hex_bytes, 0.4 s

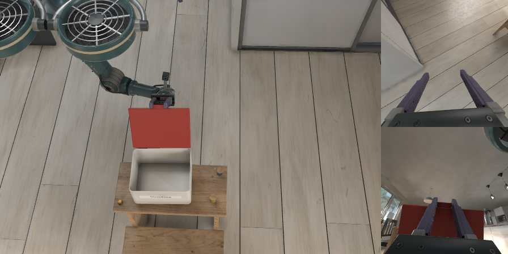R -147 1131 719, -2 -75 -66, -100 0 3, 35. L -79 1366 1470, 44 84 -31, -50 -5 -87, 80. Camera 1906, -3 87 49, 100 4 0

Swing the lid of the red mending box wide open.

8047FE7FE80280A80659B800800800800800800000
